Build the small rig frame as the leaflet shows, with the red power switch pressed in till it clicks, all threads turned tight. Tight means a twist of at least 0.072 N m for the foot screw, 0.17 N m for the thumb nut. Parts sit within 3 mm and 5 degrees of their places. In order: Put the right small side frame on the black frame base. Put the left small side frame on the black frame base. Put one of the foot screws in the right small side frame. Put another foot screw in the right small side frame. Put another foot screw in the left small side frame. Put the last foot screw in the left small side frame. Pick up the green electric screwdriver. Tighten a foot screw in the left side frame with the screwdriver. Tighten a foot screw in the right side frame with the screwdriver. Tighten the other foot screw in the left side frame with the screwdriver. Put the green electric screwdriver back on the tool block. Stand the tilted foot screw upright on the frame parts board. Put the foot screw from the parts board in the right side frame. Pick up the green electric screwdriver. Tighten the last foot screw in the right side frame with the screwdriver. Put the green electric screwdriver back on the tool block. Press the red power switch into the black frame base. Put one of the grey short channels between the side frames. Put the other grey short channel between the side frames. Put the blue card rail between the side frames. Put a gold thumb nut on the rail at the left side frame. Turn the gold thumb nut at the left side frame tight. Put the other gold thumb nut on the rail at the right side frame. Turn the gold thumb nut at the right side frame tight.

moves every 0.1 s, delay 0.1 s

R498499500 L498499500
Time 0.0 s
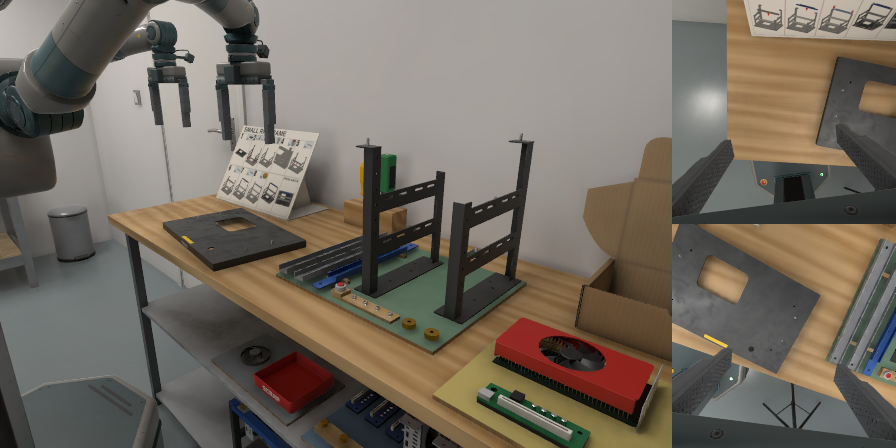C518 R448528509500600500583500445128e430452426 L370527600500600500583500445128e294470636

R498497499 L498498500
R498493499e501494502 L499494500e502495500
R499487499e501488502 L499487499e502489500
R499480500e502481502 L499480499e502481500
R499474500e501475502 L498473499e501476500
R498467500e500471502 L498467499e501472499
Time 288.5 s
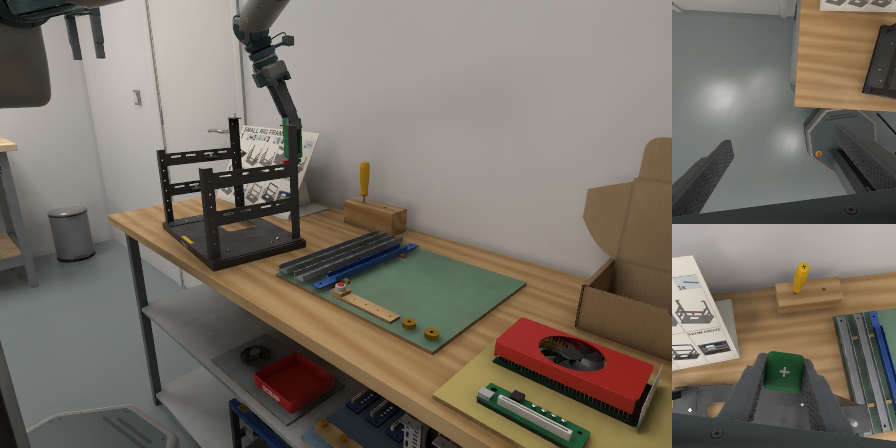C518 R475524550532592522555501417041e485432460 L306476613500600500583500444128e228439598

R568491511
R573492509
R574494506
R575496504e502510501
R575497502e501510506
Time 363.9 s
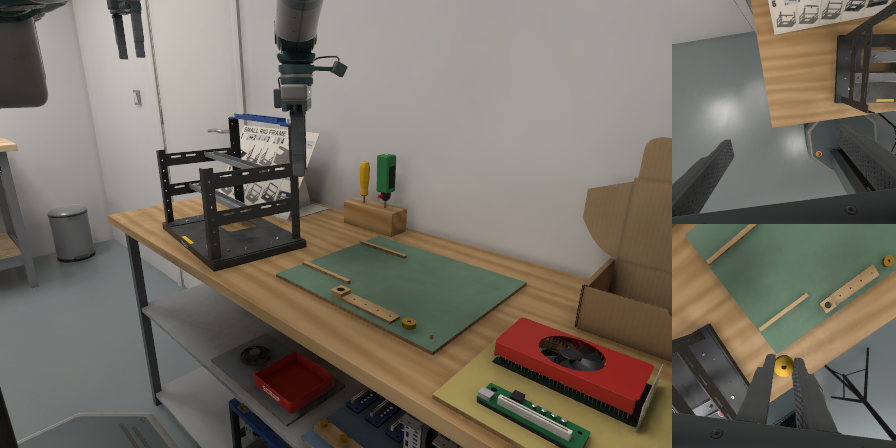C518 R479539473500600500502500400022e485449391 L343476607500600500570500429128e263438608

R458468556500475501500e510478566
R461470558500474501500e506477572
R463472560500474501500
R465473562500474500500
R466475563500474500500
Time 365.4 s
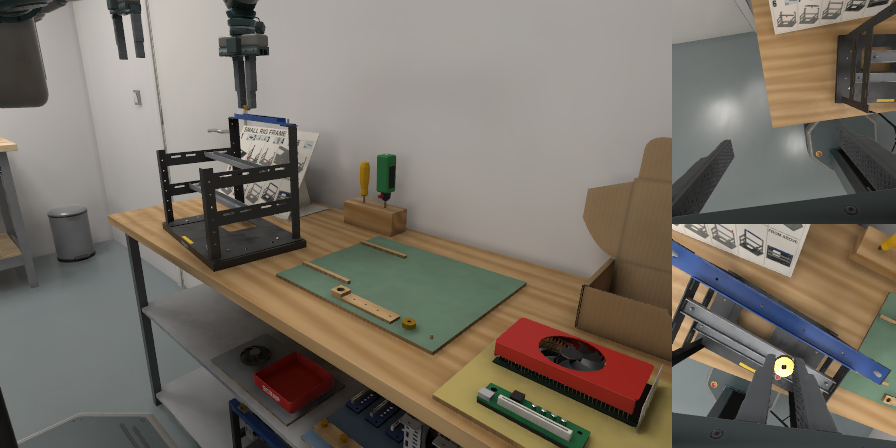C518 R440510548500600499587500451022e476432471 L342477608500600500570500429128e263438608

R471479566501474500500
R471479566501474500500
R471481565501475500500
R472485563501477500500
R477500551501483499500
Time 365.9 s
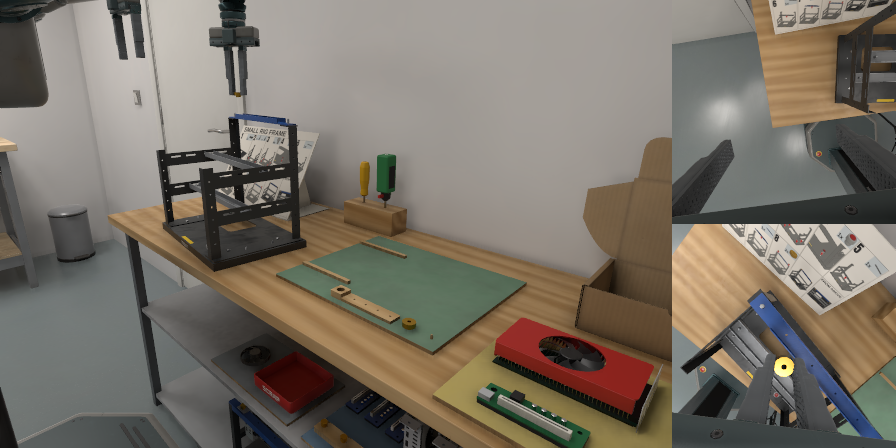C518 R428502577499600499599501488022e455432499 L342477608500600500570500429128e263438608

R483514537
R491517520
hold
hold
hold
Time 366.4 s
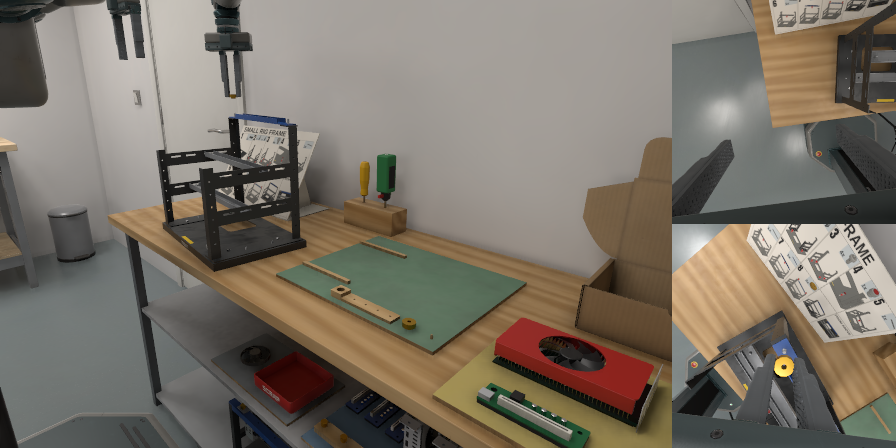C518 R423505589500600499600500499022e447436507 L342477608500600500570500429128e263438608

R499500498
hold
hold
hold
R501499497
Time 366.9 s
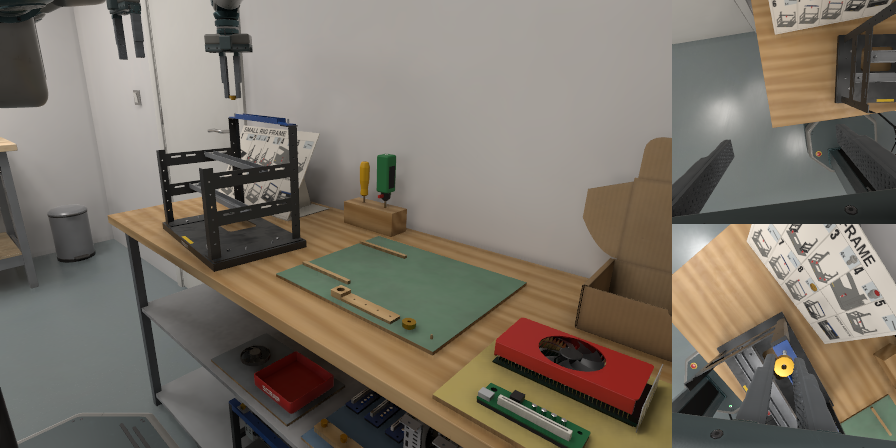C518 R423506590500600500600500499022e446436507 L342477608500600500570500429128e263438608

R501499496
hold
hold
R500499498
hold
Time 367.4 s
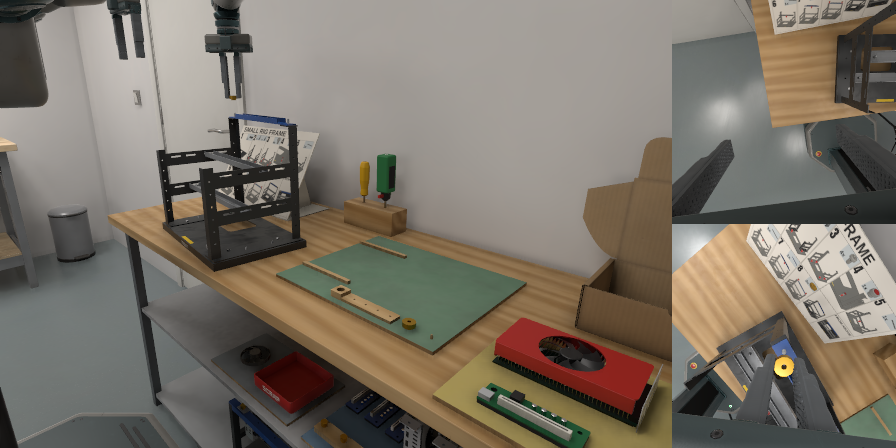C518 R423506589500600500600500499022e447436507 L342477608500600500570500429128e263438608

hold
R500507498
R500515498
R500522498
R500523499
R500520499
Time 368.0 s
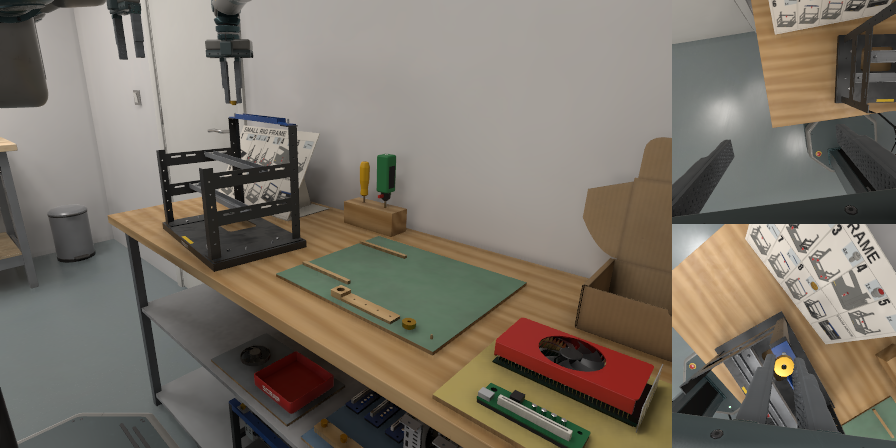C518 R423511589500600500600500499022e447439507 L342477608500600500570500429128e263438608

R500516498
R500512498
R500510498
hold
R500503498
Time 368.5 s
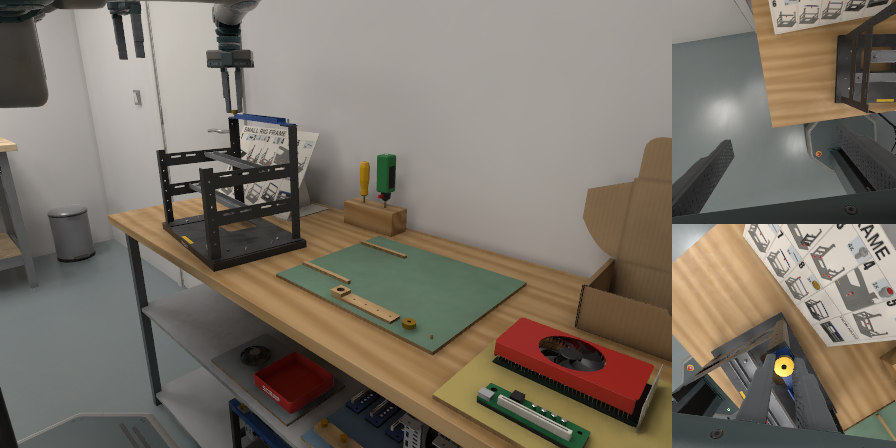C518 R423517589500600500600500499022e448443508 L342477608500600500570500429128e263438608

hold
hold
R500500498500523500500e496497502
R500500498500546500500
R499500498500565500500
R499500498500573500500
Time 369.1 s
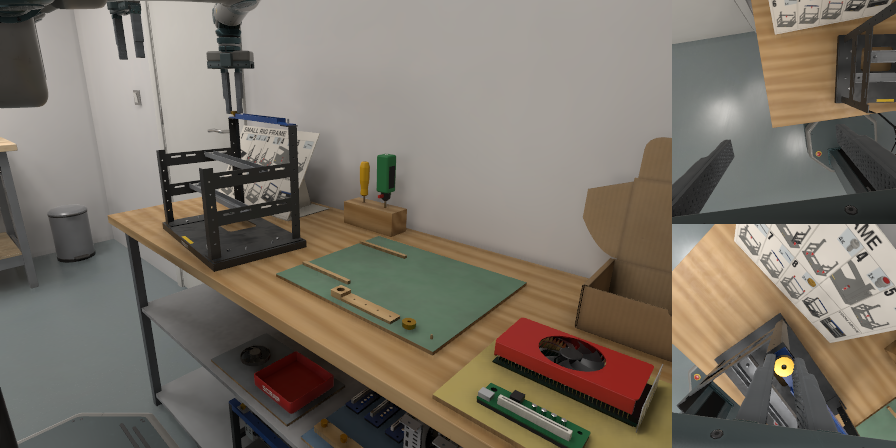C518 R423517589500600500598500481022e447442508 L342477608500600500570500429128e263438608

R499500498500577500500
R499500499501579500500
R499500499501580500500
R500500499500581500500e494493503
R500500499500581500500
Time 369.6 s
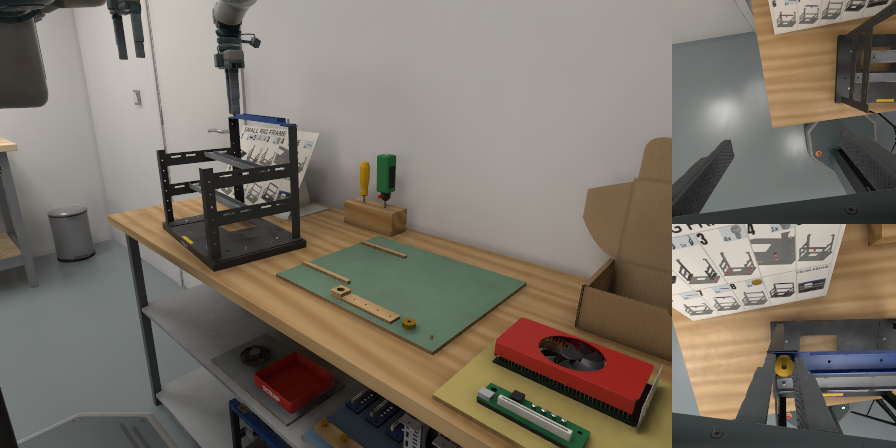C518 R423517589500600500526500403022e446438508 L342477608500600500570500429128e263438608

R500500499500581500500
R500500499500581499500
R500500499500581499500
R500500499500581499500e491490504
R501500499501581499500
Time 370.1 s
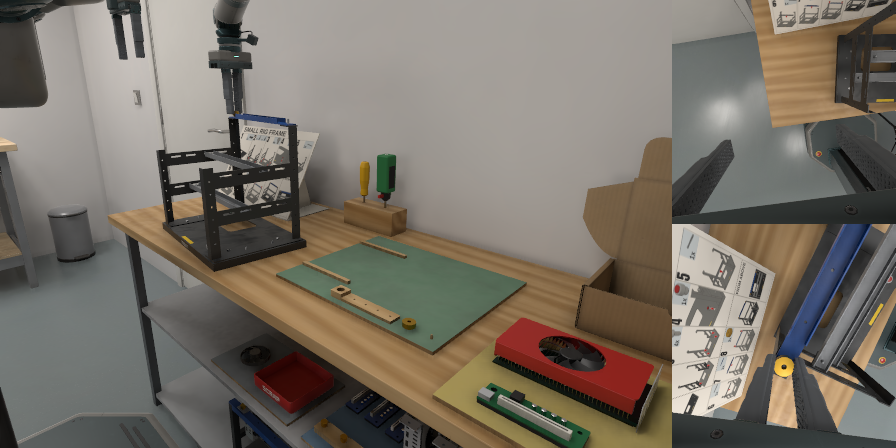C518 R423517590500600500426500433022e445434508 L342476607500600500570500429128e263438608

R501500499501581499500
R501500499500581499500
R501500498500581499500
R501500498500581499500
R501500498500581499500e489488504
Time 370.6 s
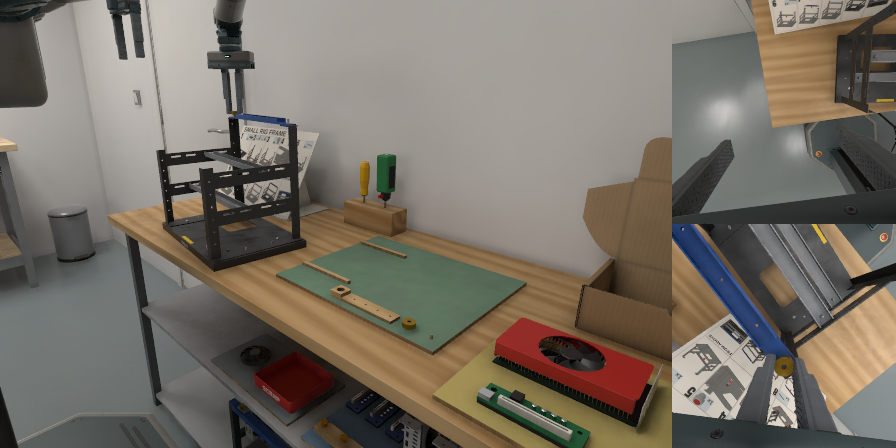C518 R423517590500600500403500524022e443431509 L342477607500600500570500429128e263438608

R501500498500581499500
R501500498500581499500
R501500498500581499500
R500500498500581499500
R500500498500581499500e483487506
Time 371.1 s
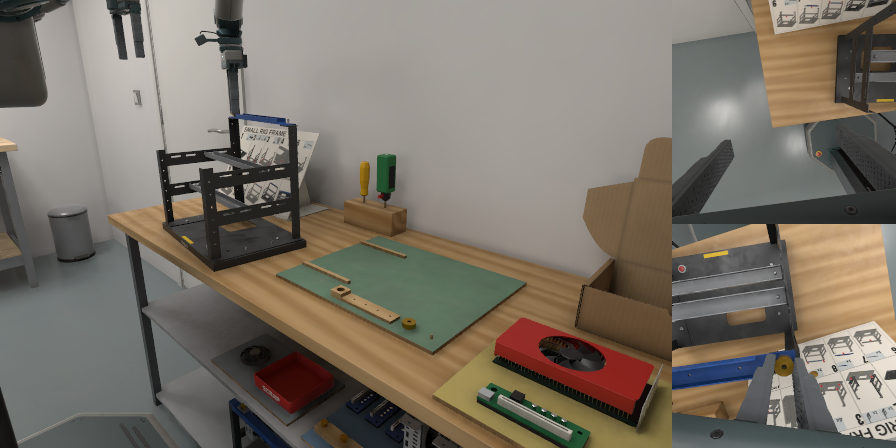C518 R423517590500600500476500597022e440425509 L342477608500600500570500429128e263438608

R500500498500581499500
R500500497500579499500
R500500498500561500500
R500500498500538500500
hold
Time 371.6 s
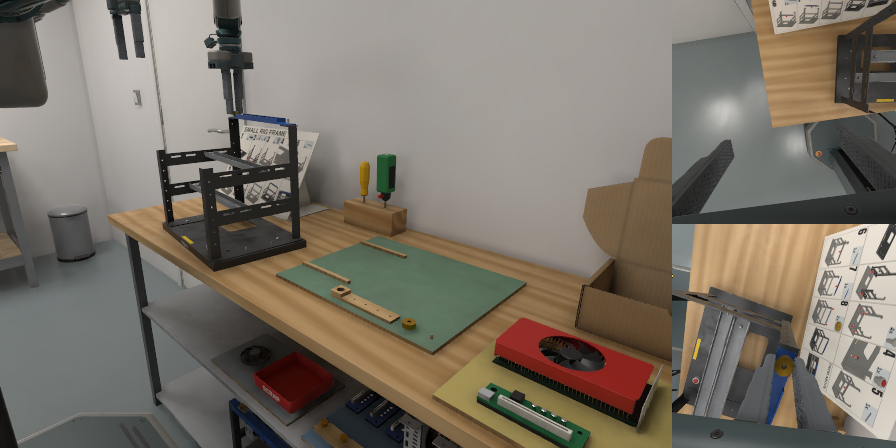C518 R423517589500600500576500565022e434418510 L342477608500600500570500429128e263438608

hold
hold
hold
R500500498500475500510e509515501
R500500498500451500509
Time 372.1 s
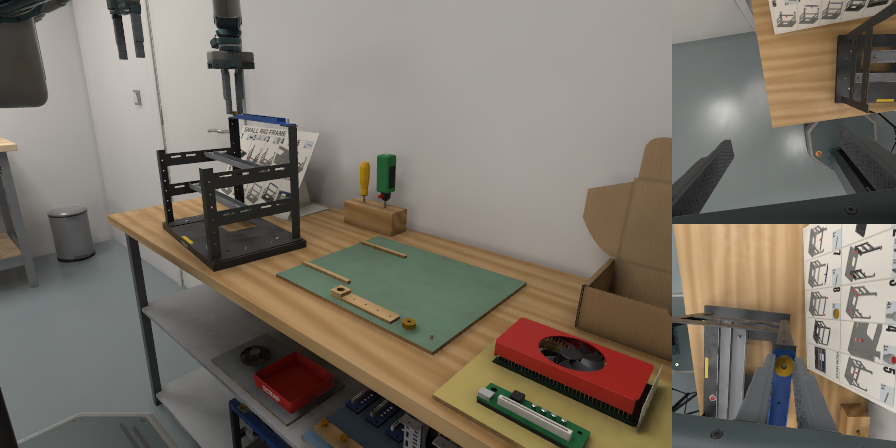C518 R423517589500600500582500557022e433417510 L342477608500600500570500429128e263438608

R501500498500431500500
R502499499500423500500
R501499499500420500500
R500499499500420500500
R499499499500419500500
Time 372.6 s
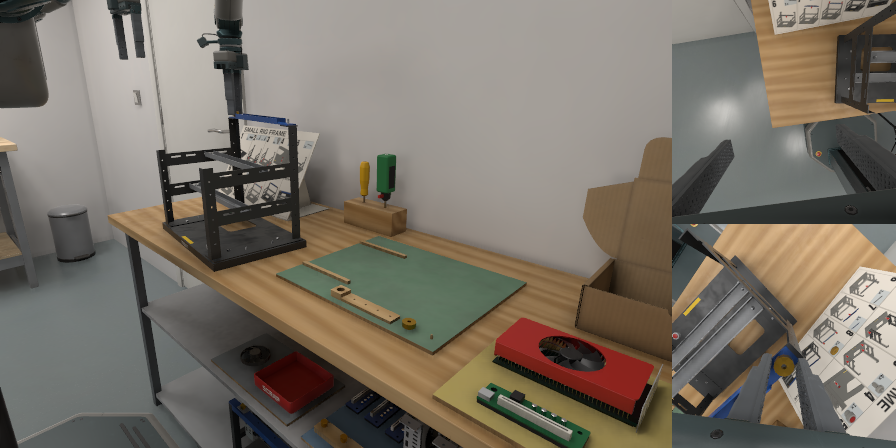C518 R423518589500600500515500599031e439424509 L343477608500600500570500429128e263438608

R500499499500419500500
R500499499500419500500
R500499499501419500500
R500499498500419500500
R499499498500419501500
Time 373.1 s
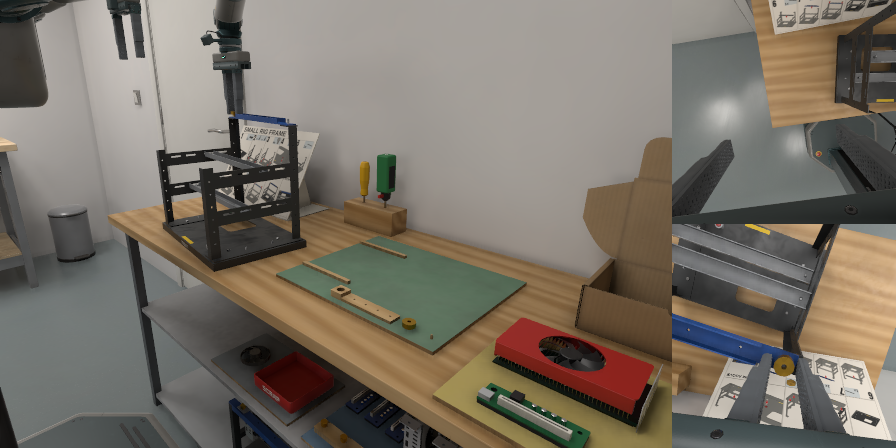C518 R423518590500600500413500550031e443431508 L342477608500600500570500429128e263438608

R499499498500420500500
R499499498500420501500
R499499498500419500500e501512502
R499499498500419500500
R499499498500419500500
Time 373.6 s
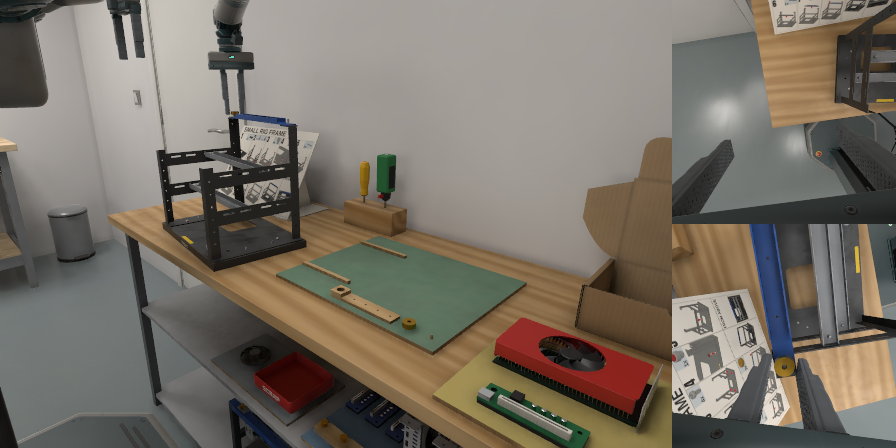C518 R423518590500600500410500456031e445436508 L342477608500600500570500429128e263438608

R499500497500419500500
R500499497500419501500
R500499497500419500500
R500499497500419500500
R500499497500420500500
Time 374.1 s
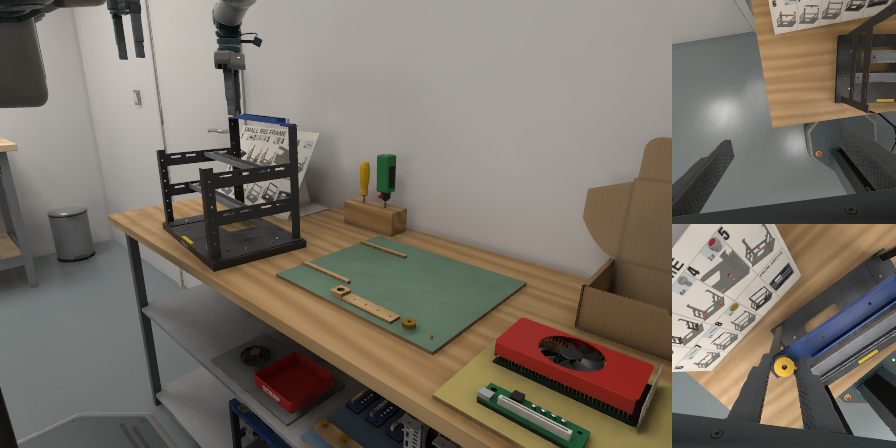C518 R423518589500600500508500400031e447440508 L342477608500600500570500429128e263438608

R500499498500421500500e498507503
R500499498500422500500
R500499498500422500500
R500499498500424500500
R500499498500441500500
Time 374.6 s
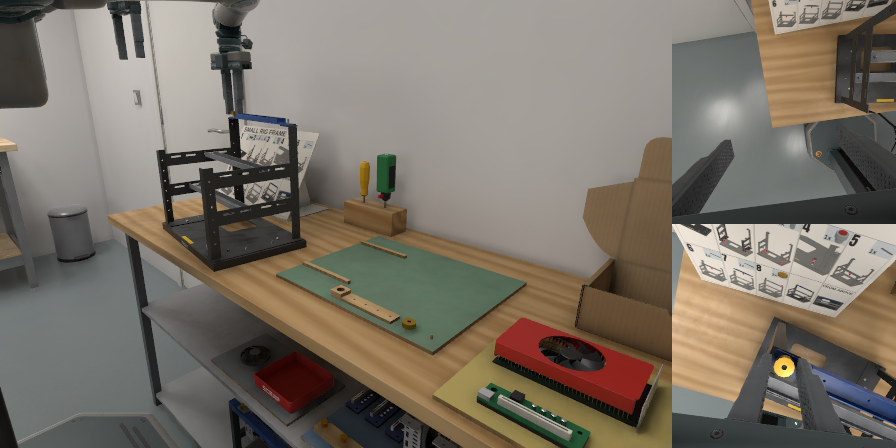C518 R423518589500600500591500459031e448442507 L342477608500600500570500429128e263438608

R501499498500464500500
hold
hold
hold
hold
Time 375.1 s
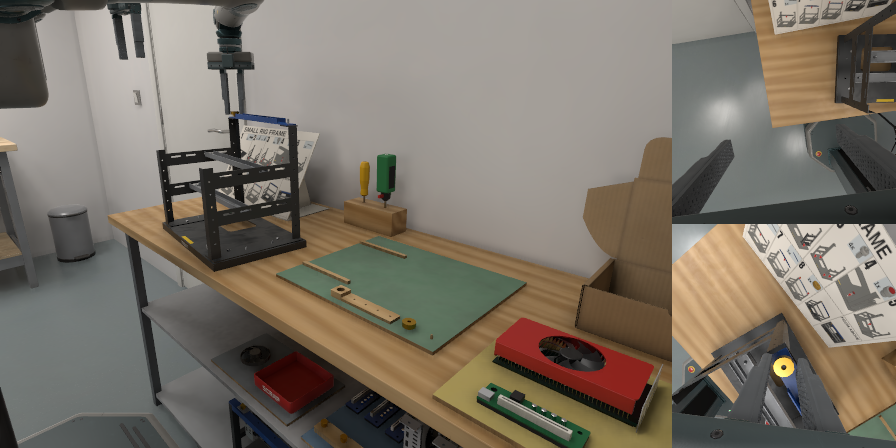C518 R423518589500600500600500499031e448443507 L342477608500600500570500429128e263438608

R499499498500523500469
R499499498500546500500
R499499498500565499500
R499499498500573500500
R499499498500577500500e494492504
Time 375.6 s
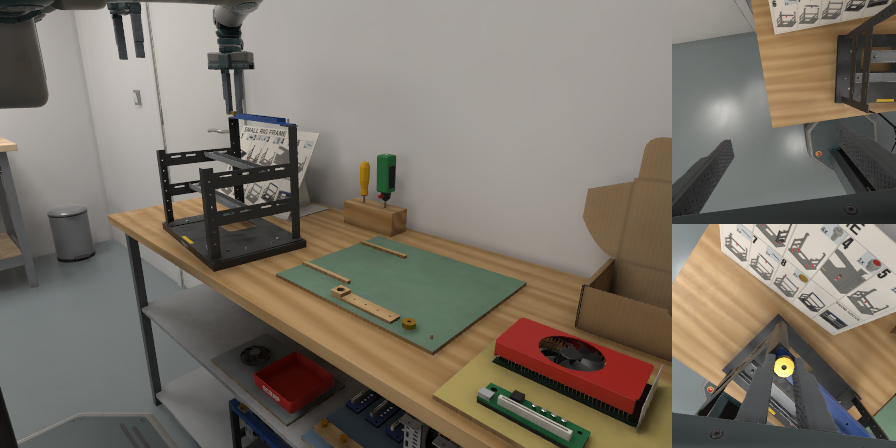C518 R423518589500600500589500455022e448442508 L342477608500600500570500429128e263438608

R499499499500579500500
R499499499500580500500
R500499499500580500500
R500499499500581500500
R500499499500581500500
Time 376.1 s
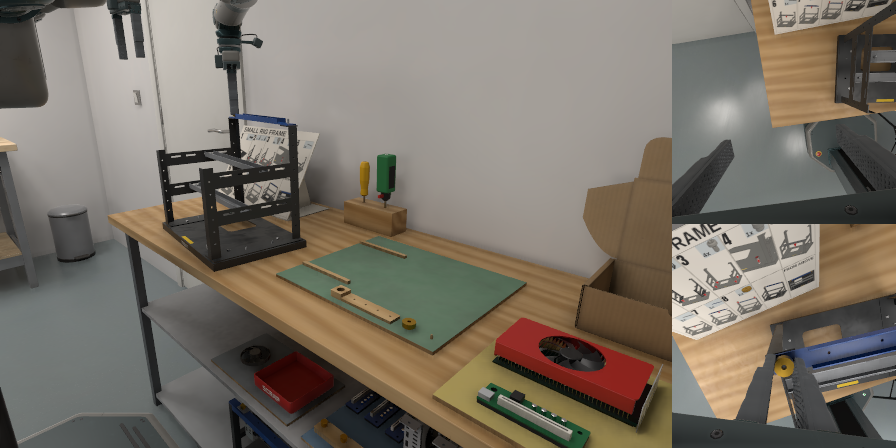C518 R423518589500600500515500401022e447439508 L342477608500600500570500429128e263438608

R500499499500581500500
R500499499500581500500
R500499499500581500500
R500499499500581499500e491490504
R501499499500581499500
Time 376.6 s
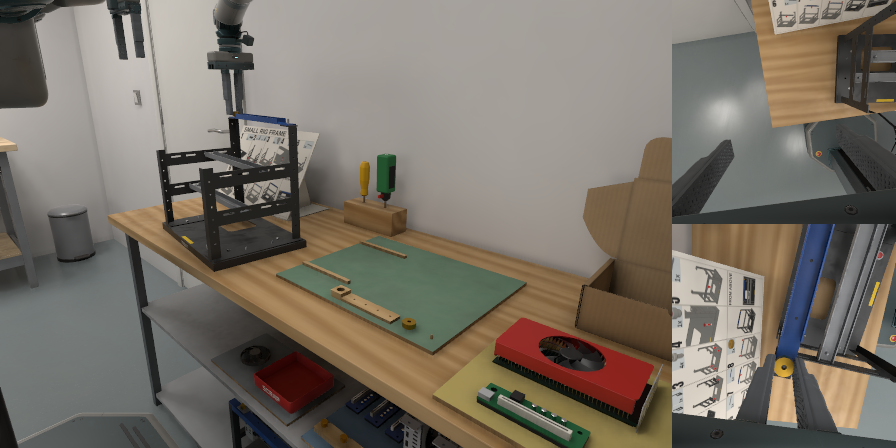C518 R423518590500600500413500450022e445436508 L342477608500600500570500429128e263438608

R501499499500581500500
R501499498500581500500
R501499498500581499500
R501499498500581499500
R501499498500581499500
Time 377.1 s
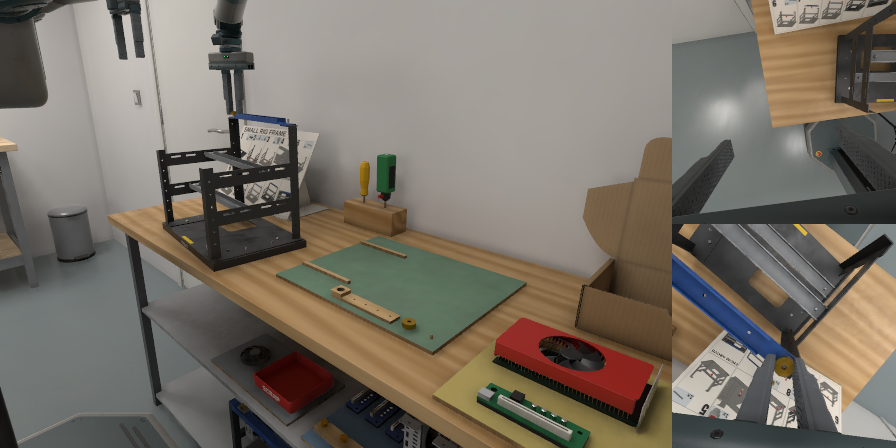C518 R423518590500600500416500554022e443431508 L342477608500600500570500429128e263438608

R501499498500581499500e488487504
R500499498500581499500
R500499498500581499500
R500499498500581499500
R500499497500581500500
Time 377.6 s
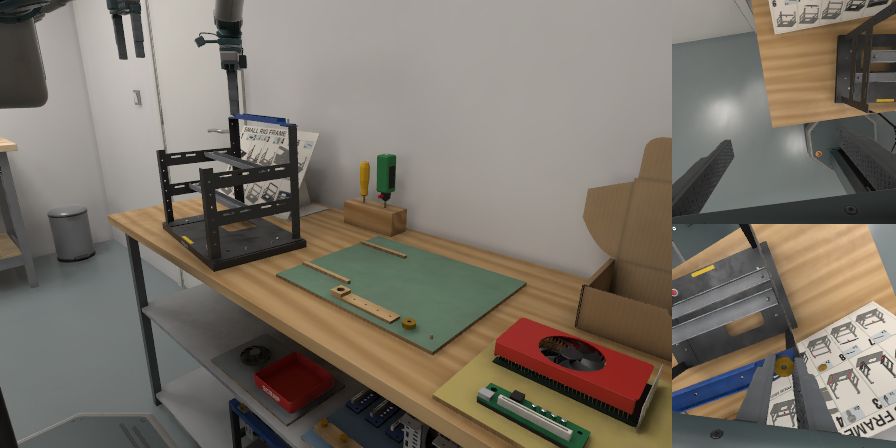C518 R423518589500600500508500600022e439425509 L342477608500600500570500429128e263438608

R500499497500579500500
R500499498500562500500
hold
R500499498
R500499498500506500500
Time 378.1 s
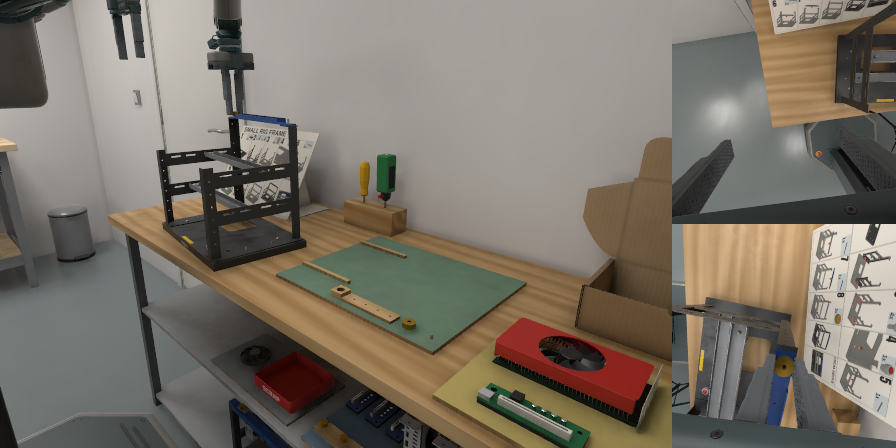C518 R423518589500600500580500560022e436421510 L342477608500600500570500429128e263438608

hold
hold
hold
R500499498500476500510
R500499498500452500509
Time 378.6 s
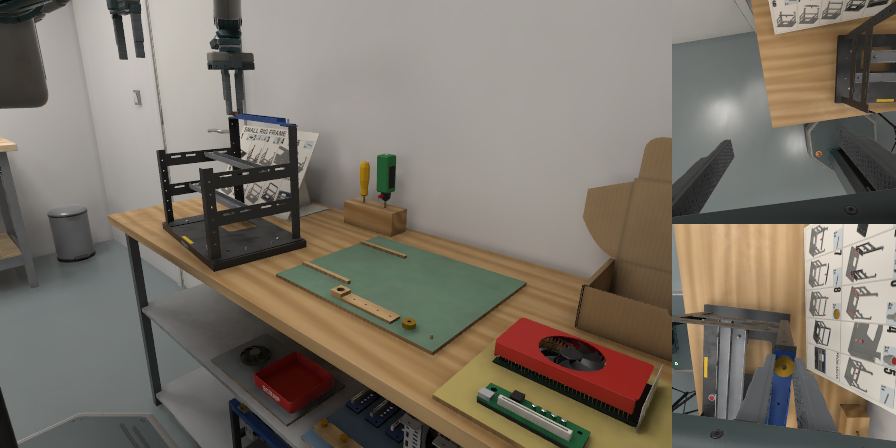C518 R423518589500600500581500558025e436421510 L342477608500600500570500429128e263438608

R501499498500431500500
R501499499500423500500
R500499499500420500500e508518501
R500499499500419500500
R499499499500419500500
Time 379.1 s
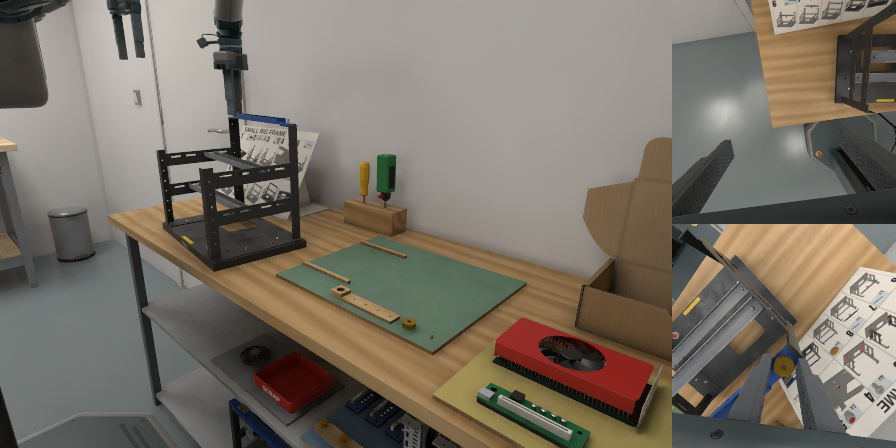C518 R423518590500600500504500600031e440426509 L342476608500600500570500429128e263438608

R499499499500419500500
R500499499500419500500
R500499498500419500500
R500499498500419500500
R499499498500419501500
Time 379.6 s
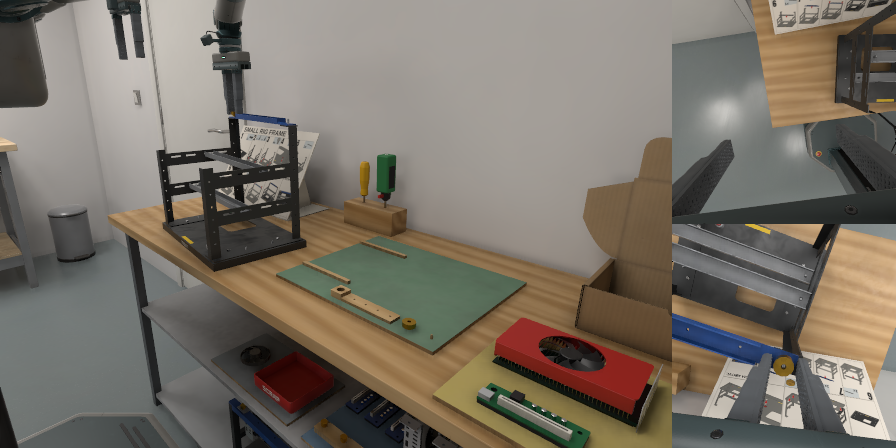C518 R423518590500600500413501549031e444432509 L342477608500600500570500429128e263438608

R499499498500418501500e502514502
R499499498500418501500
R499499498500418500500
R499499498500419500500
R499499498500419500500
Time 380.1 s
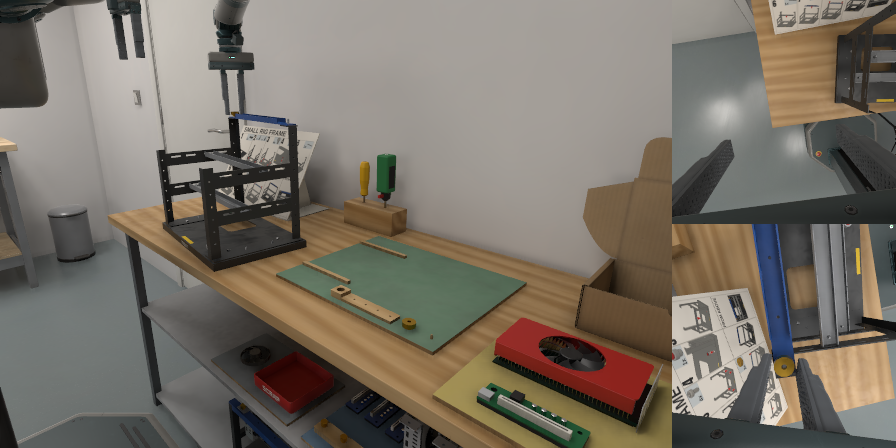C518 R423518590500600500417500445031e445436508 L342477608500600500570500429128e263438608

R500500497500419500500
R500499497500420501500
R500499497500421500500
R500499498500422500500
R500499498500422500500e498507503
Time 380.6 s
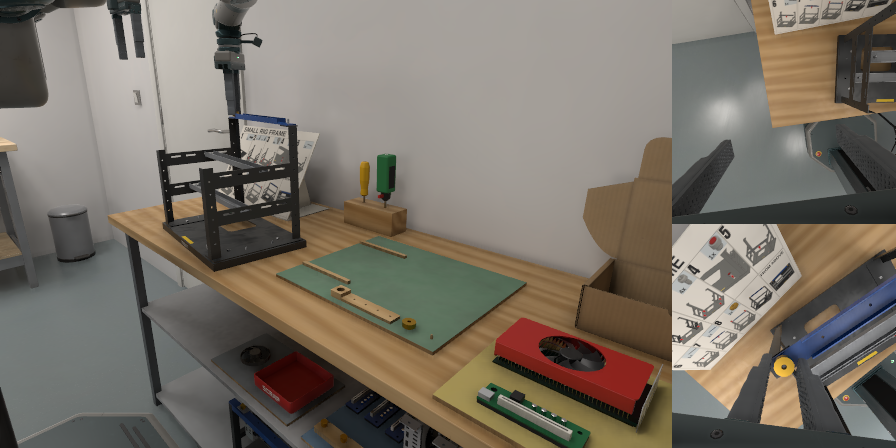C518 R423518589500600500499500400031e447440508 L342477608500600500570500429128e263438608

R500499498500423500500
R500499498500423500500
R500499497500423500500
R500499497500423500500
R501499497500437500500
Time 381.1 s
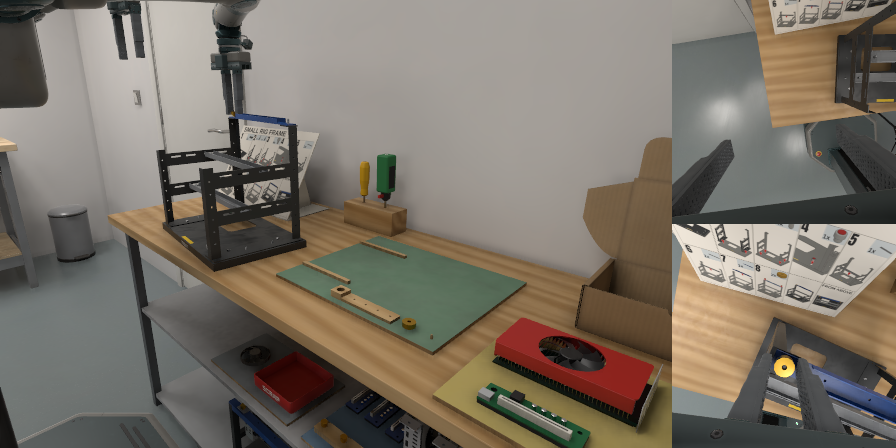C518 R423518589500600500586500448031e448442508 L342477608500600500570500429128e263438608

R501499498500459500500
hold
hold
hold
hold
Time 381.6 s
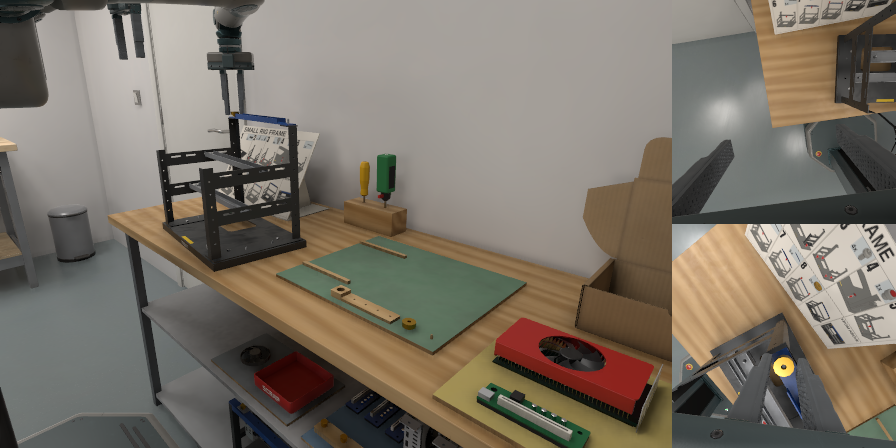C518 R423518589500600500600500502031e448444507 L342477608500600500570500429128e263438608

R500499498500504500469
R499499498500523500500
R499499498500545500500
R499499499500564500500
R499499499500573500500e494494504
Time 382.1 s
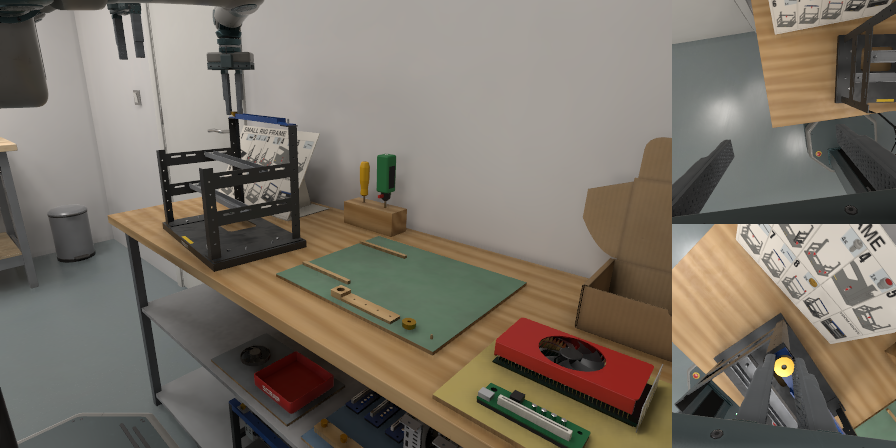C518 R423518589500600500597500475022e448443508 L342477608500600500570500429128e263438608

R499499499500576500500
R499499499500577499500
R500499499500577499500
R500499499500577500500
R500499499500578500500
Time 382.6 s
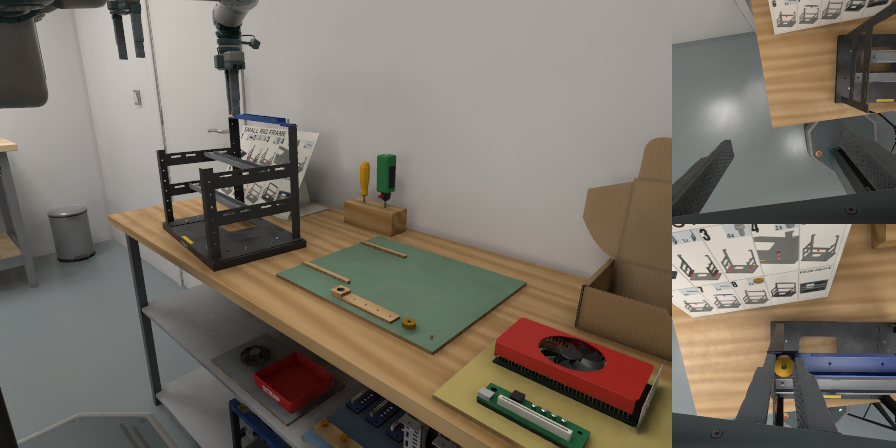C518 R423518589500600500540500408022e447441508 L342477608500600500570500429128e263438608

R500499499500579500500
R500499499500580500500
R500499499500581499500e492491504
R501499499500582499500
R501499499500582499500
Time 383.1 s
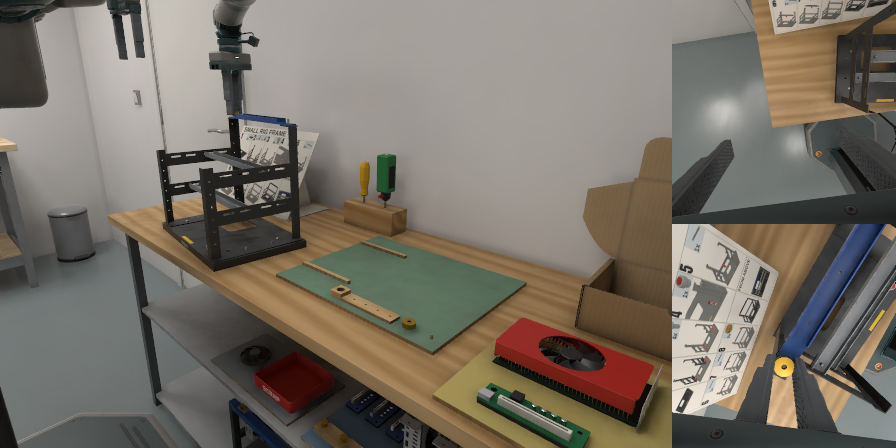C518 R423518590500600500431500428022e445437508 L342476608500600500570500429128e263438608

R501499498500581499500
R501499498500581499500
R501499498500581499500e492490503
R501499498500582499500
R501499498500581499500
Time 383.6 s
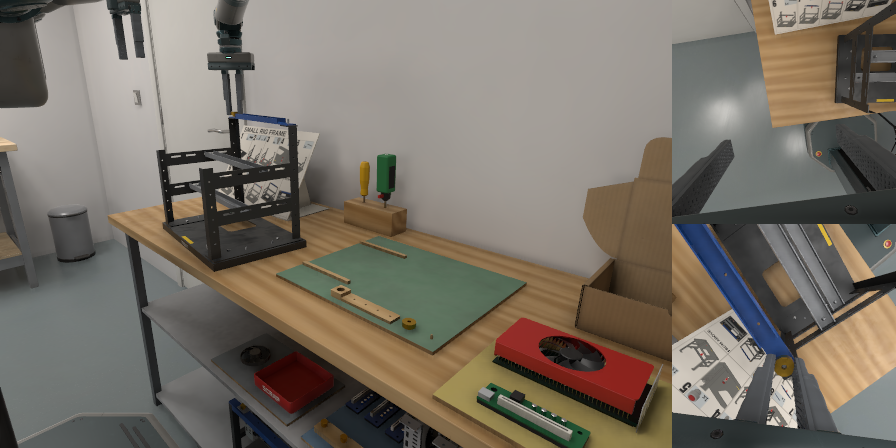C518 R423518590499600500404500528022e444433508 L342477608500600500570500429128e263438608

R500499498500581499500
R500499498500581499500
R500499497500582499500e488486504
R500499497500582499500
R500499497500582499500
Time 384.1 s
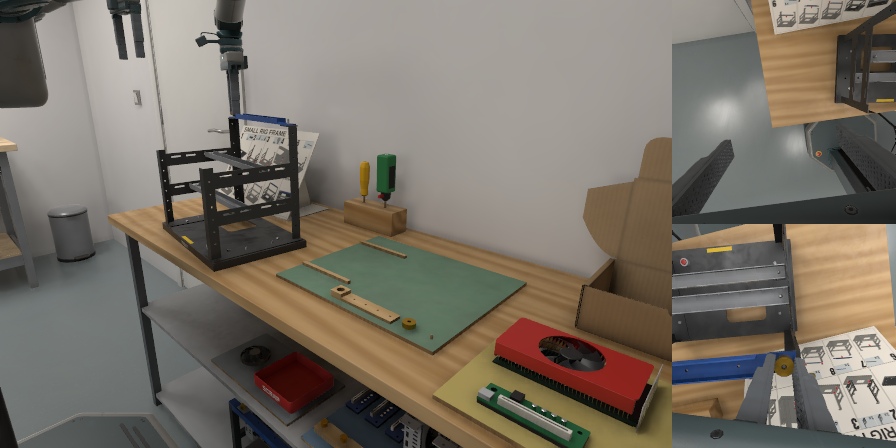C518 R423518590500600500471500596022e442428509 L342477608500600500570500429128e263438608

R500499497500581499500
R499499498500581500500
R499499498500566500500
R499499498500543500500
hold
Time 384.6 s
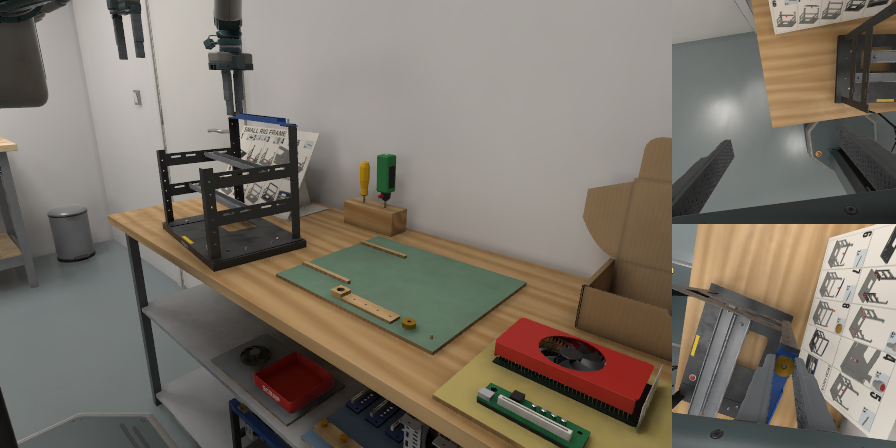C518 R423518589500600500570500572022e437422509 L342477608500600500570500429128e263438608

hold
hold
hold
R500499498500496500510
R500499498500476500509
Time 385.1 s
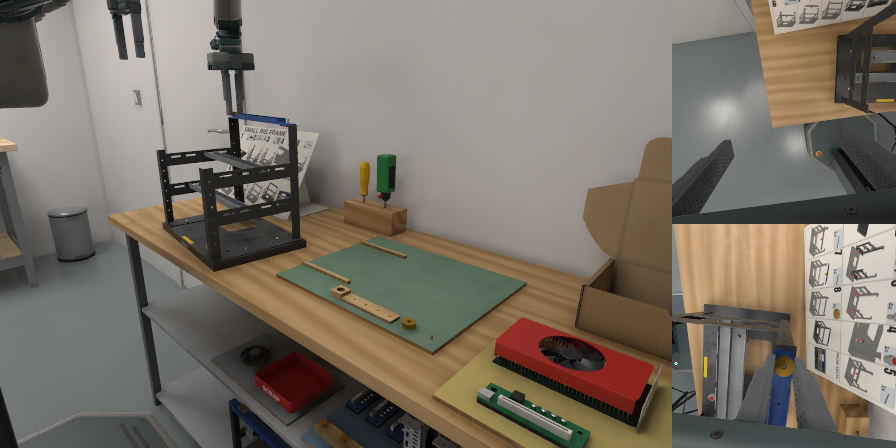C518 R423518589500600500582500558023e436421510 L342477608500600500570500429128e263438608

R501499498500452500500
R501499499500433500500
R501499499500424500500
R501499499500420500500
R501499499500419500500e506517501
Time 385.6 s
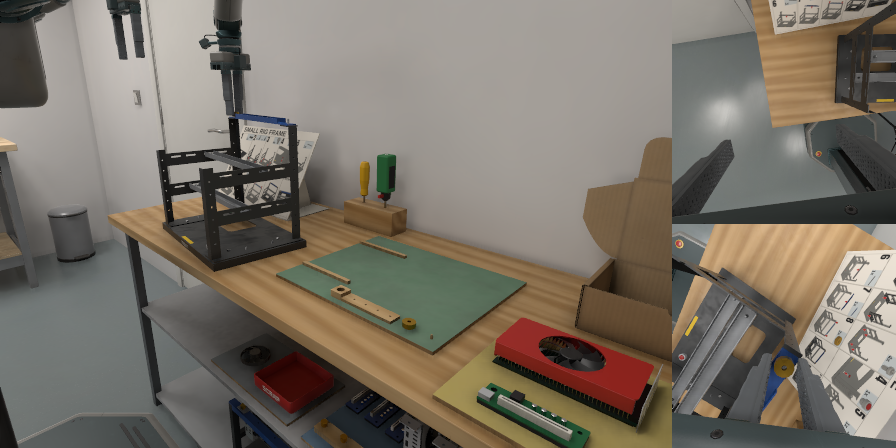C518 R423518590500600500525500597031e440426509 L342477608500600500570500429128e263438608

R500499499500419500500
R499499499500419500500
R499499498500419500500
R499499498500418500500
R500499498500418501500
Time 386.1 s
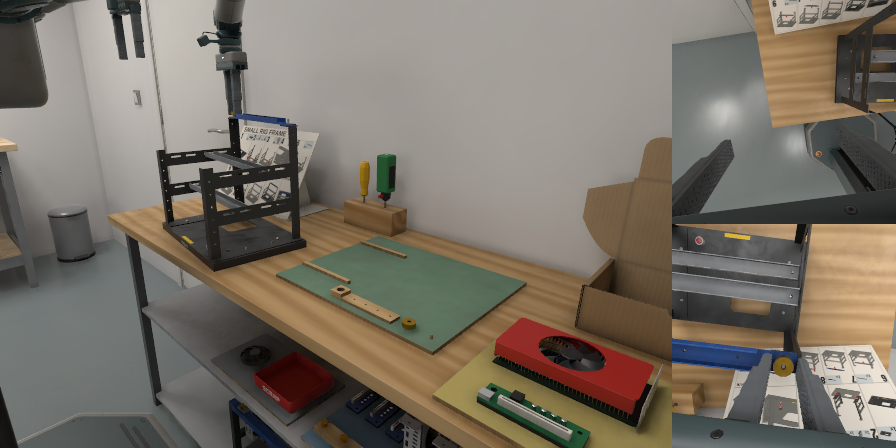C518 R423518590500600499433501574031e442430509 L342477608500600500570500429128e263438608

R500499498500418501500
R500499499500419501500
R499499498500419500500
R498499498500419500500e500510502
R499499498500419500500
